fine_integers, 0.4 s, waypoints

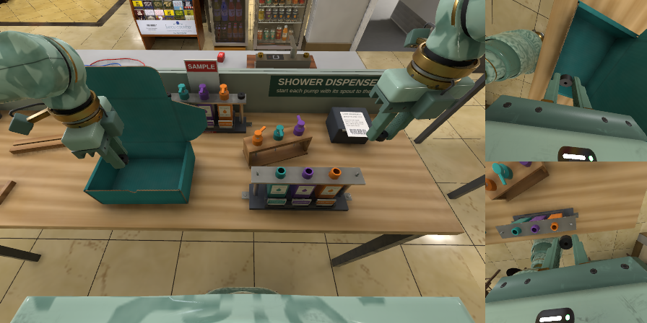R 408 -266 1068, 1 0 -100, 9 -100 0, 23. L 404 273 993, -1 0 -100, 98 17 -1, 24. Base. Head 0 55. Camera 142 -1 1354, 57 0 -82, 0 -100 0
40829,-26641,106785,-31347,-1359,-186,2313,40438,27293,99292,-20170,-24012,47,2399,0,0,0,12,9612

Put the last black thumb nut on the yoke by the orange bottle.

47904,-26666,106874,-31351,-1357,-186,36,40335,12491,98801,-21137,-24960,1874,1401,-3,-14,1,18,9609
